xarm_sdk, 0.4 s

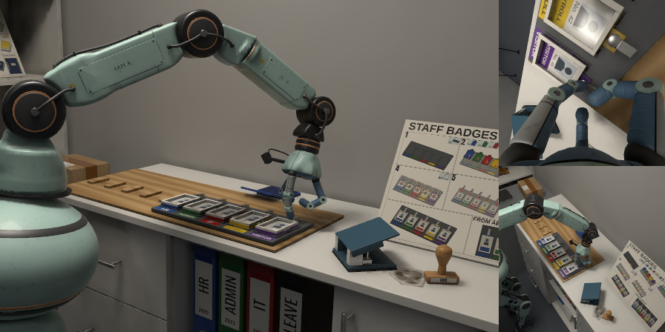R 430 -330 48, -37 -1 -93, 93 -1 -37, 10, tips 0 -1 146, 16 10 108, -16 10 108. Base. Camera -708 -1054 477, 78 58 -23, 60 -80 2
arm.set_servo_cartesian([430.0, -330.1, 47.7, -158.0, 0.5, 89.7])
arm.set_gripper_position(60)
arm.move_thumb(0.0, -0.8, 145.9)
arm.move_index(16.4, 9.9, 107.9)
arm.move_middle(-16.4, 9.8, 108.2)
base.move(0.0, 0.0, 0.0)

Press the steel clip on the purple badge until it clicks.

arm.set_servo_cartesian([429.6, -329.6, 48.6, -158.2, 0.2, 89.7])
arm.set_gripper_position(65)
arm.move_thumb(0.0, 2.2, 147.0)
arm.move_index(16.0, 9.4, 108.0)
arm.move_middle(-16.6, 10.0, 108.3)
base.move(0.1, -0.1, 0.0)
